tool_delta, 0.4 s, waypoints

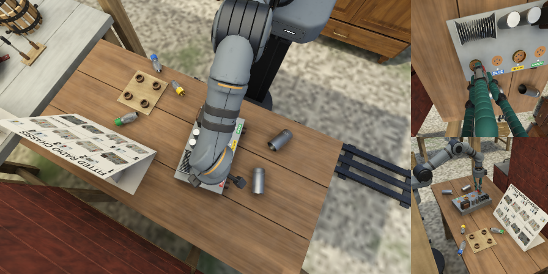R -8 709 89, 0 100 1, -21 -1 98, 30. Base. Camera 820, -4 95 30, 100 4 0

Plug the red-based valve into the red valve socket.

R501500501500500500489
